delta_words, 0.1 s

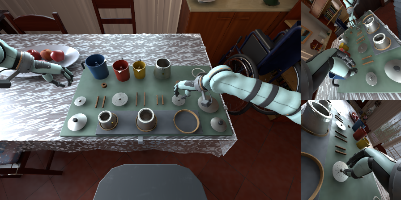R 137 493 324, -5 100 3, -82 -6 57, 14, tips 13 26 104, 18 53 105, 4 53 106. L -326 389 309, 1 100 0, -90 0 -44, 9, tips 13 -29 103, 18 -50 104, 3 -52 105. Head 0 49. Camera 1319, 0 85 52, 100 0 0

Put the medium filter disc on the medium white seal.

R down 1 tipaway 0 open 1t500500500m500500500 L left 12 down 10 away 9 ccw 4 open 7t500504501i500497501m500498501
